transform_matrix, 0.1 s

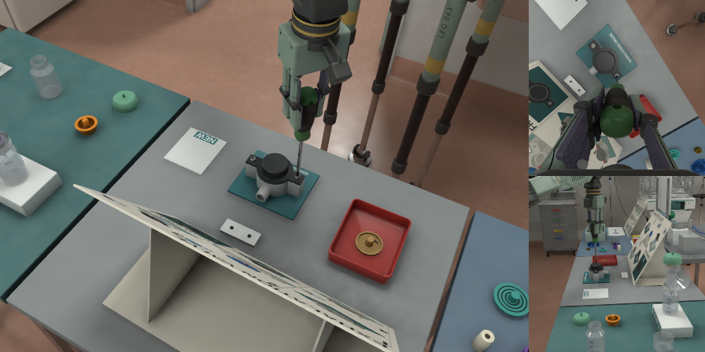R 655 200 219, 0 -1 -100, -94 33 0, 31. Camera 1087 562 734, -44 -46 -77, -74 68 2
matrix: -0.327 -0.945 -0.005 0.655 -0.945 0.327 -0.014 0.200 0.015 0.000 -1.000 0.219; gripper: 0.031

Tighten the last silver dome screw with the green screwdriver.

matrix: -0.761 -0.649 -0.020 0.655 -0.649 0.761 -0.010 0.201 0.021 0.005 -1.000 0.217; gripper: 0.021
